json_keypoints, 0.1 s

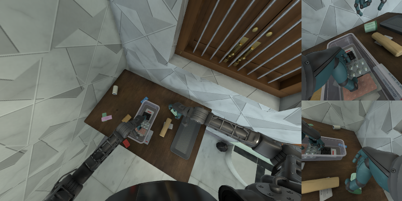R 382 -185 884, -8 17 -98, 90 43 0, 41, tips 15 8 117, 15 85 118, 6 43 74, -10 40 66. L 340 44 788, -14 -17 -98, -84 53 3, 38, tips 15 -10 114, 15 -83 115, 6 -43 74, -10 -40 66. Base. Head -6 69. Camera 216 -6 1604, 36 -4 -93, -10 -99 0
{"right": {"points": [392.2, -205.4, 1002.3, 355.0, -197.9, 884.4, 410.0, -171.8, 884.4], "thumb": [14.8, 8.4, 117.0], "index": [15.1, 85.1, 117.9], "middle": [6.3, 43.5, 74.1], "ring": [-9.9, 40.0, 66.2]}, "left": {"points": [357.2, 64.0, 905.1, 315.8, 59.5, 788.8, 364.8, 28.5, 787.1], "thumb": [15.1, -10.4, 114.2], "index": [14.6, -83.4, 115.1], "middle": [6.1, -43.3, 73.9], "ring": [-9.6, -40.5, 65.7]}, "base": [0.0, 0.0, 0.000], "head": [-0.101, 1.198]}

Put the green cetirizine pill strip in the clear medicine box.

{"right": {"points": [392.2, -205.3, 1002.3, 354.9, -197.9, 884.4, 410.1, -171.6, 884.5], "thumb": [14.8, 7.4, 117.0], "index": [15.1, 84.6, 117.5], "middle": [6.4, 43.5, 74.2], "ring": [-9.9, 40.0, 65.9]}, "left": {"points": [358.1, 64.0, 934.1, 316.8, 59.4, 817.8, 365.9, 28.3, 816.1], "thumb": [14.9, -10.4, 113.5], "index": [14.5, -83.6, 115.1], "middle": [6.1, -43.3, 74.2], "ring": [-9.6, -40.5, 65.9]}, "head": [-0.102, 1.197]}
